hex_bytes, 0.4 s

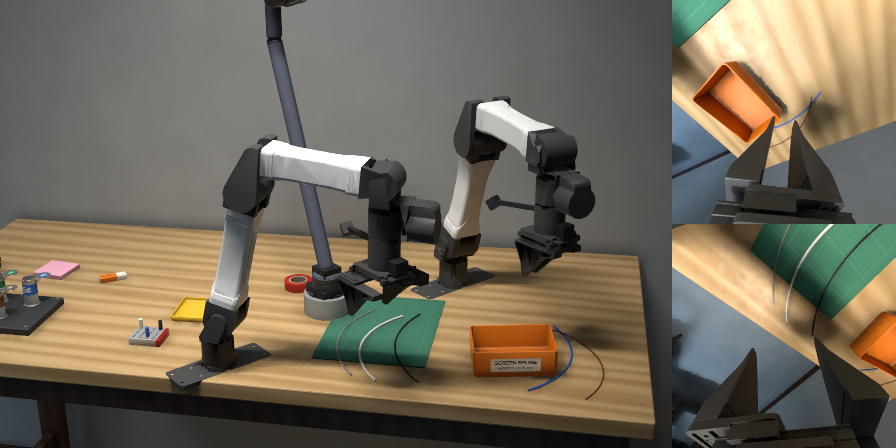R 37 800 1714, -2 100 1, 80 1 59, 75. L 351 798 1850, -1 100 -2, 82 2 58, 24. Camera 952, -1 35 94, 100 3 0

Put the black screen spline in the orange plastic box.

61A3D67DF7E57F38020008903708FF7F87D38B1AF1
